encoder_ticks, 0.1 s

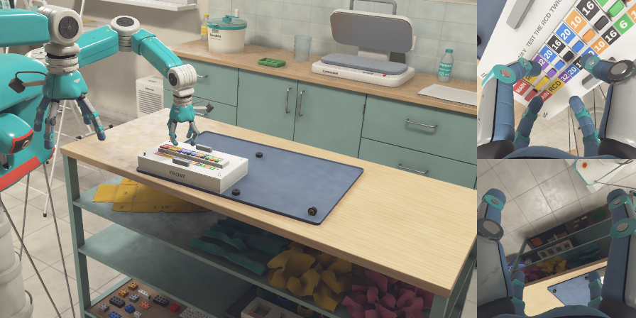R joints 129 58 -95 102 -51 87 154, 392 -150 367, 0 0 -100, 0 100 0, 126, tips 0 -73 123, 72 0 123, 0 72 123, -72 0 123. L joints 82 88 -92 107 -85 77 15, 409 454 127, -5 11 -99, 94 -32 -8, 62, tips 0 42 124, 31 0 123, 0 -33 124, -32 0 124. Torso joints 450. Base. Camera 969 -1023 756, -22 89 -40, 97 26 4
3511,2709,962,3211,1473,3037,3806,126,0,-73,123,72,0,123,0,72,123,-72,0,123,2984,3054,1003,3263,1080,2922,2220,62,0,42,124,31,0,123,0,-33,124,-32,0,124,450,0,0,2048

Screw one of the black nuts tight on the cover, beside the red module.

3511,2709,962,3211,1473,3037,3806,126,0,-73,123,72,0,123,0,72,123,-72,0,123,2942,3130,1003,3221,1117,2889,2257,47,0,30,124,27,0,123,0,-27,124,-27,0,124,450,0,0,2048
